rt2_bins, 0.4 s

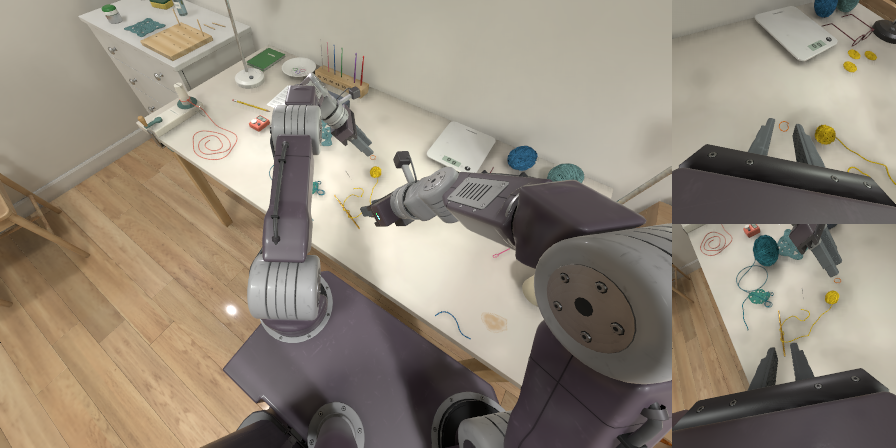R 347 193 874, 19 54 -82, 94 -33 0, 24. L 594 353 796, 41 -50 -76, -77 -64 0, 33. Camera -3 42 1417, 41 30 -86, 59 -81 0

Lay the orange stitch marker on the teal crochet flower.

0 128 128 128 128 128 128 199 135 116 112 128 128 128 179
